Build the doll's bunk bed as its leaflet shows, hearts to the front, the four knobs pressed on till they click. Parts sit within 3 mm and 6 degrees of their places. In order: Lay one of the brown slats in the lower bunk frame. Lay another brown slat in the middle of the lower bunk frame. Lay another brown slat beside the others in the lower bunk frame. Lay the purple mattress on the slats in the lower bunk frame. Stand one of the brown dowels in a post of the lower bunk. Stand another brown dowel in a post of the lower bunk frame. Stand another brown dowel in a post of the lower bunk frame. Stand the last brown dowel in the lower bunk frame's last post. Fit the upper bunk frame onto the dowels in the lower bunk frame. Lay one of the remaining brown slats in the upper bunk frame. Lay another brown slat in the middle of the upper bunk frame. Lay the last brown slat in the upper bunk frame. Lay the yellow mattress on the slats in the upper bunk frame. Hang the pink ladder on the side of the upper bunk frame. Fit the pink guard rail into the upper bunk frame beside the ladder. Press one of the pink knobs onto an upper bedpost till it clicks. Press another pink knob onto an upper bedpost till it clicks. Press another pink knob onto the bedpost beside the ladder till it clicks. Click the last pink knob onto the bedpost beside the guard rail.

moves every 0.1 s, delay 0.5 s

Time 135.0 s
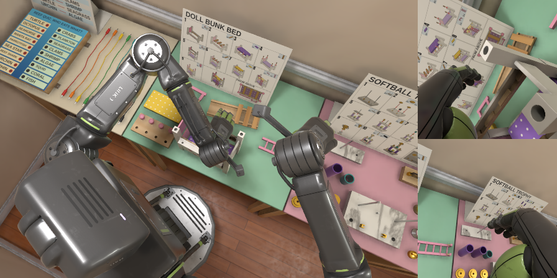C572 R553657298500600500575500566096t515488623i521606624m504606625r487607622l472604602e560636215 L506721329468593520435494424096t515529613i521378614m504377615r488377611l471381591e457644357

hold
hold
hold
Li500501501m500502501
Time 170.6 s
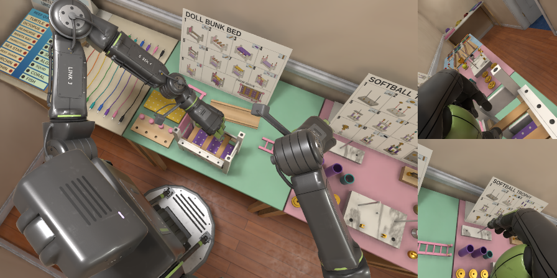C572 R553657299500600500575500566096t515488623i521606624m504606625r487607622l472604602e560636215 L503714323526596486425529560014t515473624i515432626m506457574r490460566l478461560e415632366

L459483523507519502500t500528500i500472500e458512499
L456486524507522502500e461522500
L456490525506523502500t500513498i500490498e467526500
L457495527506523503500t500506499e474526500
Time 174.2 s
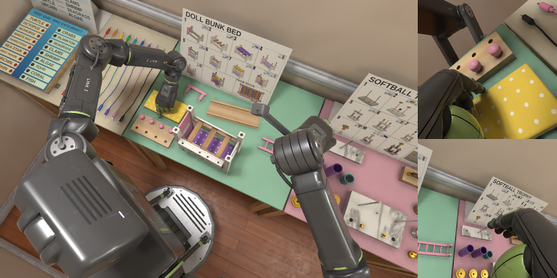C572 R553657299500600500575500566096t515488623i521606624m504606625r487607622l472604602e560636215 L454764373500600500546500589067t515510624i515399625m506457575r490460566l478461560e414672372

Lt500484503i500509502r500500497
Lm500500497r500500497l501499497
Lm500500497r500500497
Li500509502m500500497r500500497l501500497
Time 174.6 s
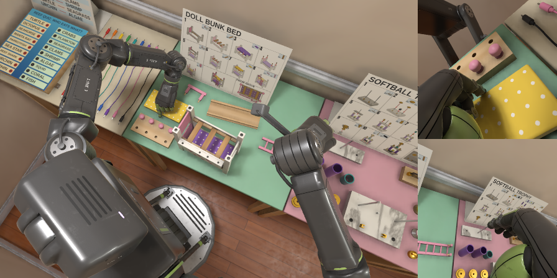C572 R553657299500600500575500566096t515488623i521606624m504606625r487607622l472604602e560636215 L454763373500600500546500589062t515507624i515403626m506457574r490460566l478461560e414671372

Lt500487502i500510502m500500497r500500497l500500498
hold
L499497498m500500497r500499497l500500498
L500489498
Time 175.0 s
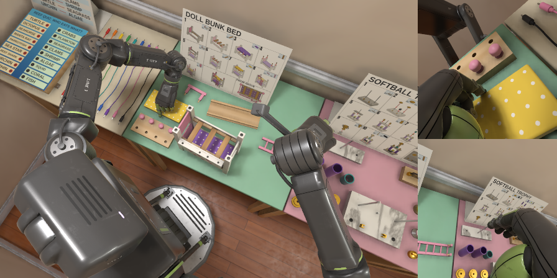C572 R553657299500600500575500566096t515488623i521606624m504606625r487607622l472604602e560636215 L454763373500600500546500589060t515505625i515403626m506457570r490460562l479460557e414671372

L500478499m500500497r500499498l500499498
L500464499
L501453498t501486502m500499498r500499498l500499498
L502448497
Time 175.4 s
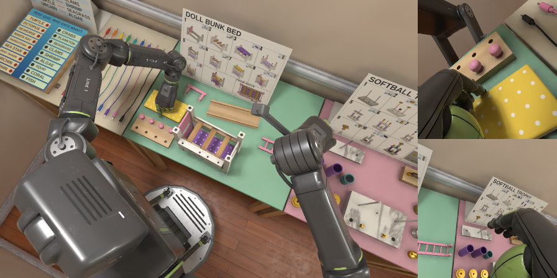C572 R553657299500600500575500566096t515488623i521606624m504606625r487607622l472604602e560636215 L453763373500600500546500589060t515505625i515403626m506457567r490460559l479460554e413671372

L503446496e491478499
L505446494m500499499r499498499l500499499e493477498
L507446493
L508447491499501501500
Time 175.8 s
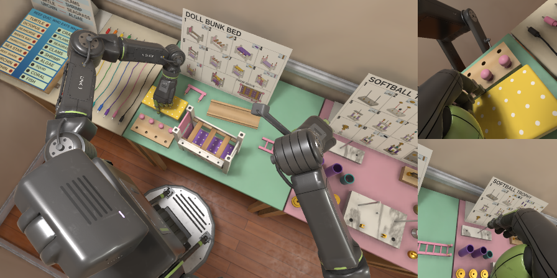C572 R553657299500600500575500566096t515488623i521606624m504606625r487607622l472604602e560636215 L454749373500600500546500589060t515505625i515403626m506456564r490459557l478459552e408665372

L510447488
L514450484
L518453480500500500500
L523460475e517481498
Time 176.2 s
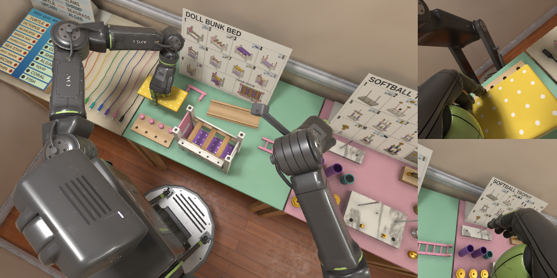C572 R553658299500600500575500566096t515488623i521606624m504606625r487607622l472604602e560636215 L456726371500600501546499589061t515505625i515403626m506455563r490457556l478458551e404655371

L527469470500501500500e524482498
L532481465e529486498
L535493461e534490497
L536501460
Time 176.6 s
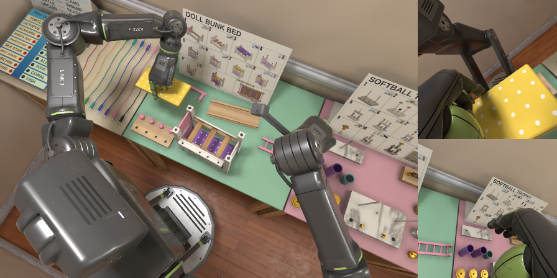C572 R553657299500600500575500566096t515488623i521606624m504606625r487607622l472604602e560636215 L462704365500600500547500588061t515505625i515403626m506455563r490457555l478458550e405648370

L535507461
L535510461
L534511462499501499500
L531512465
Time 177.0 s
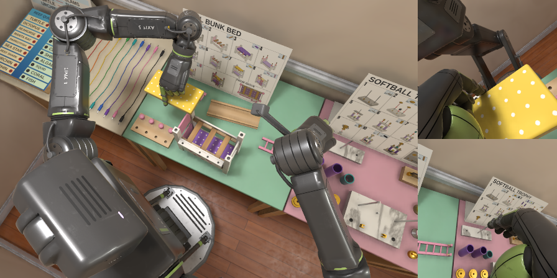C572 R553657299500600500575500566096t515488623i521606624m504606625r487607622l472604602e560636215 L475695350500600500548500588061t515505625i515403626m506455563r490457555l478458550e418641369

L526513472
L516512482
L507510491
L501505497
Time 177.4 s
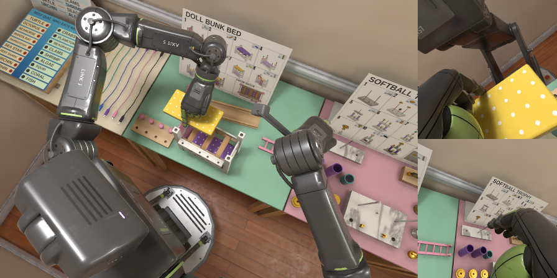C572 R553657299500600500575500566096t515488623i521606624m504606625r487607622l472604602e560636215 L491699333499600500549500587061t515505625i515403626m506455563r490457555l478458550e435641366

L499501500
hold
hold
hold
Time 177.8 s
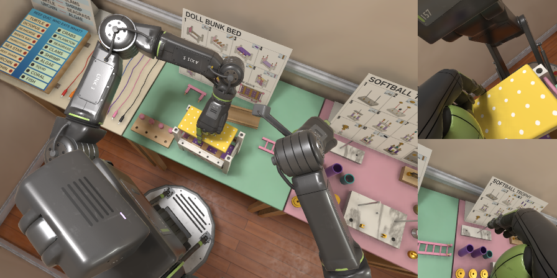C572 R553657299500600500575500566096t515488623i521606624m504606625r487607622l472604602e560636215 L499704324500600500549501587061t515505625i515403626m506455563r490457555l478458550e444644363

L499507500501500500500
L499515501501501500500e505504499
L499523500
L499528500
L499530500
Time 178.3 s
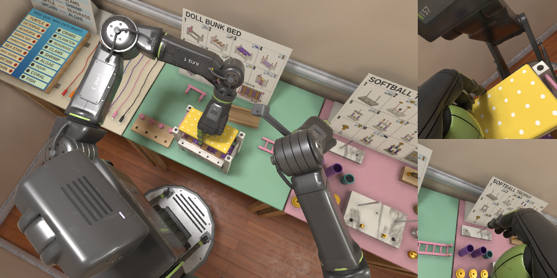C572 R553657299500600500575500566096t515488623i521606624m504606625r487607622l472604602e560636215 L499705324500600499549500587061t515505625i515403626m506455563r490457555l478458550e444644363

L499528499
L498522499
L498515499
L499507500
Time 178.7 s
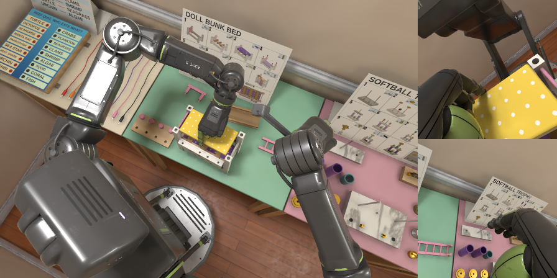C572 R553657299500600500575500566096t515488623i521606624m504606625r487607622l472604602e560636215 L499713325500600500550500587061t515505625i515403626m506455563r490457555l478458550e446648363

L499502500
hold
hold
hold
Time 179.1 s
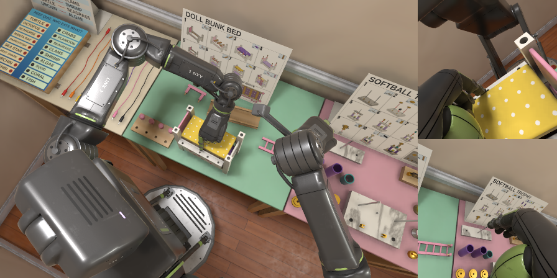C572 R553657299500600500575500566096t515488623i521606624m504606625r487607622l472604602e560636215 L499725325500600500550500587061t515505625i515403626m506455563r490457555l478458550e447653364

hold
L499499499t500493501i500505501
Lt499500500i500499500
Lt500501500
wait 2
Li500499500
Lt500502500i500497499
Li500496499
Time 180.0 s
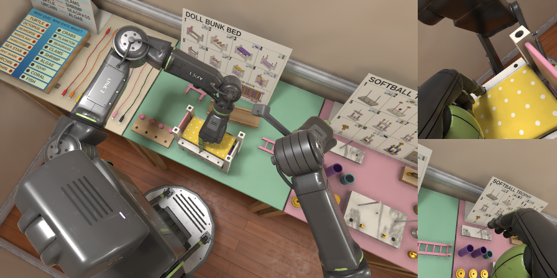C572 R553657299500600500575500566096t515488623i521606624m504606625r487607622l472604602e560636215 L499726325500600500550500587063t515507624i515402626m506455563r490457555l478458550e448654364

Li500498499
Lt500502500i500499500m500501504r500502504l500501503
Li500498499m500502507
Lt500502499i500497499m500502507r500502507l501502506
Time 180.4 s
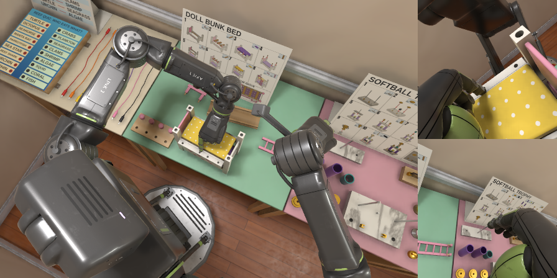C572 R553657299500600500575500566096t515488623i521606624m504606625r487607622l472604602e560636215 L499726325500600500550500587064t515507624i515401626m506455563r490457555l478458550e448654364

Lt500501500m500500506r500500504l501501503
Li500498500m500500505r500500503l501502503
Lr500500502l501501503
Lm500500502r500500502
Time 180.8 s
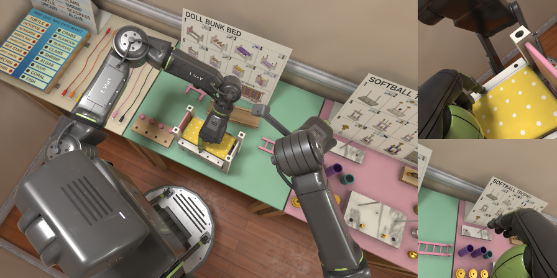C572 R553657299500600500575500566096t515488623i521606624m504606625r487607622l472604602e560636215 L499726325500600500550500587068t515510624i515398625m506456565r490458557l478459552e448654364

Lr500500502
Lr500500502l500500501
hold
Lr500501501
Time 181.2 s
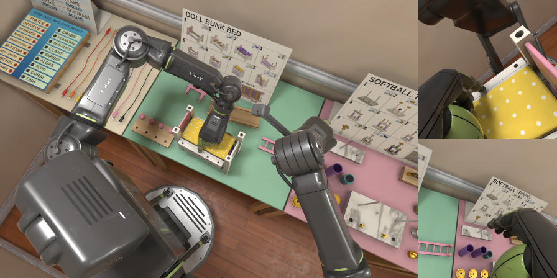C572 R553657299500600500575500566096t515488623i521606624m504606625r487607622l472604602e560636215 L499726325500600500550500587070t515511623i515395624m506457573r490459563l478461557e448654364

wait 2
Rm500499500
Ri498500500m500485500r500492501l500499501
Ri496500500m500453485r500462496l502480507
Ri495500500m501445465r502437471l505448498
Rm502458453r502447450l507438471
Ri498500500m502483464r502474452l505459452
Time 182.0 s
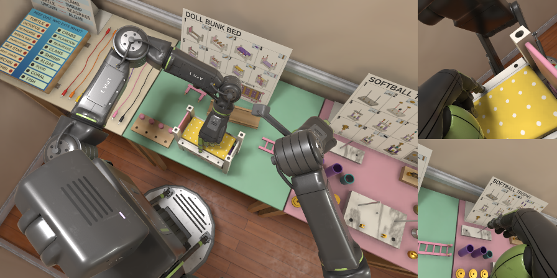C572 R553657299500600500575500566096t515488623i521606624m504606625r487607622l472604602e560636215 L499726325500600500550500587070t515511623i515397625m506457574r490460566l479461559e448654364

Rm501495483l502486462
Rm501499495r501500491l500500483
hold
R501502498t500511501i500489501m500500499r500500498l501501497 L499495500
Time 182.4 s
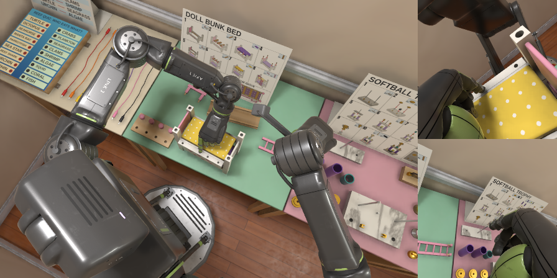C572 R553657299500600500575500566074t515488623i516605624m505548592r489544594l477552600e560636215 L499726325500600500550500587070t515511623i515397625m506457574r490460566l479461559e448654364

R505506494499500499500 L499487501
R511513489498500498500t500514501i500487501 L499482505500497500500
R517521485497500497500t500503500i500498500 L498481512500493500500
R521528481495500496500t500510501i500489501m500500499r500500499l500500499 L498482523500489500500
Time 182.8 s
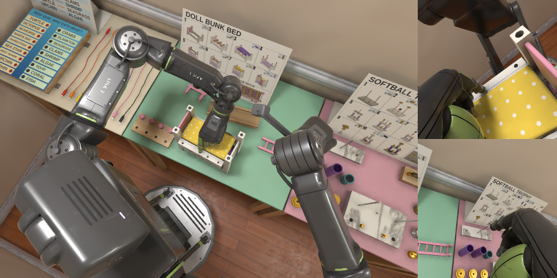C572 R553657299500600500575500566072t515488623i515605624m506544575r490540567l478538561e560636215 L499726325500600500550500587070t515511623i515397625m506457574r490460566l479461559e448654364

R523531479494500495500t500505500i500495500m500499500r500501500l500500501 L497486534500486500500
R524532479493500494500t500511500i500489500m500500499r500500499l500500499 L495491543500482500500
R524533479493501494500t500501499i500501499m500500501r500500501l500500501 L495495547500478500500
R523535479493501494500 L495497550500477500500e480499505
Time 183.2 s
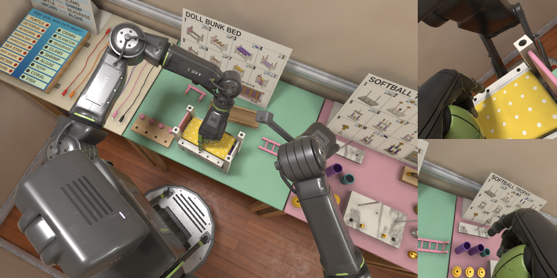C572 R558664294503600497575500566052t515501624i516592625m506544574r490540566l479539559e562640210 L499720328500600500545500589070t515511623i515397625m506457574r490460566l479461559e444651365

R522536481493500494500t500497500 L495500550501478500500e484501504
R519537483494500494500 L495502545501480500500
R514537487495500495500 L495506538500483500500
R509532491496500496500 L496510528500488500500
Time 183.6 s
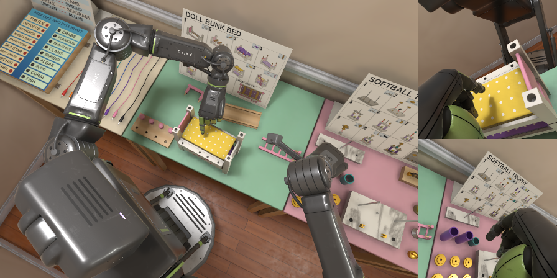C572 R569678285510599487575501566038t515510625i516583625m506543574r490540565l479539559e563647201 L498715345500600500519500598070t515511623i515397625m506457574r490460566l479461559e434650368

R504523495498500497500 L498512518501492500500
R501514497 L499509509501495500500
L499503503
R499500499499500500500
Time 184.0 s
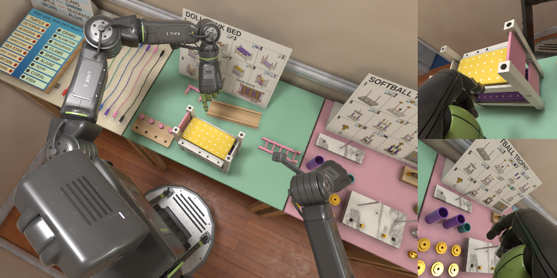C572 R578695278518596478575501566044t515507624i515587625m506544575r490540566l478539560e563654196 L496717365500600499489501599070t515511623i515397625m506457574r490460566l479461559e428652370

hold
hold
hold
hold
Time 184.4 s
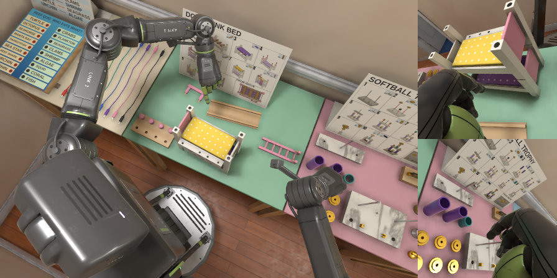C572 R580702276521595476575500566044t515507625i515587625m506544575r490540566l478539560e563657195 L496721371500600500481500598070t515511623i515397625m506457574r490460566l479461559e428654370

R499498499
hold
R499498499 L499499499
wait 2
B500500501
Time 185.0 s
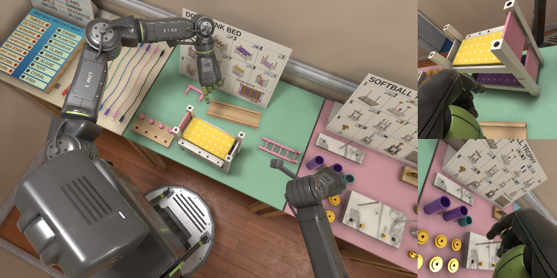C572 R580702276521595475575501566044t515507625i515587625m506544575r490540566l478539560e564657195 L496721371500600500481500598070t515511623i515397625m506457574r490460566l479461559e428654370

B501497509
B502492523
B503486539
B504482552
B506479561
B506477566
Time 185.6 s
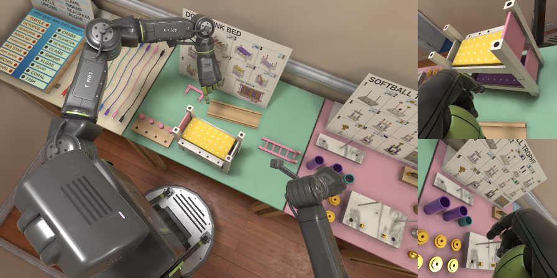C572 R580701277521595475575501566044t515507625i515587625m506544575r490540566l478539560e564657196 L495721371500600500481500598070t515511623i515397625m506457574r490460566l479461559e427654370

B506476568
B506478565
B506481558
B504484547
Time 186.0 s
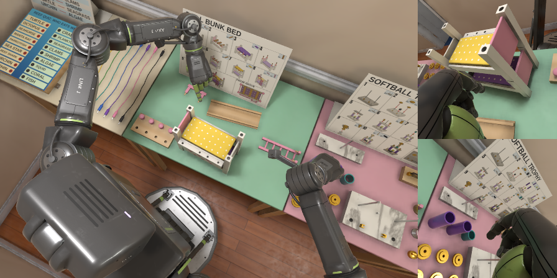C572 R580701291524595478566501575044t515507625i515587625m506544575r490540566l478539560e577657211 L484721373500600500468500595070t515511623i515397625m506457574r490460566l479461559e415654362

B503488533
B501494517
hold
hold
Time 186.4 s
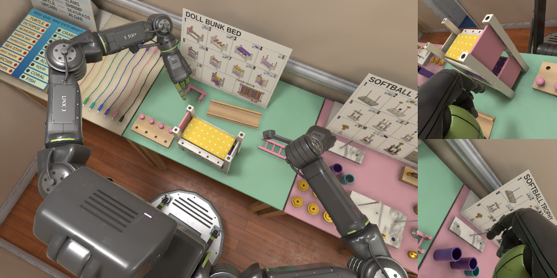C572 R577702312527595483549501587044t515507625i515587625m506544575r490540566l478539560e589657233 L466721373500600500449500586070t515511623i515397625m506457574r490460566l479461559e401654349

hold
hold
hold
hold
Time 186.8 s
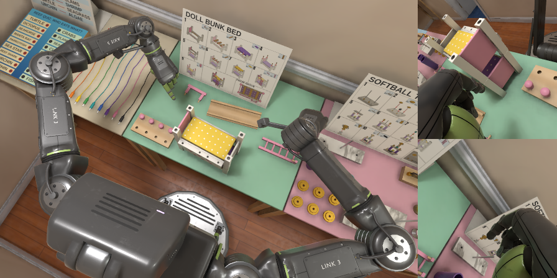C572 R574702320529595486542501591044t515507625i515587625m506544575r490540566l478539560e592657240 L459721372500600500442500582070t515511623i515397625m506457574r490460566l479461559e397654344

hold
hold
hold
R499501499 L499501499
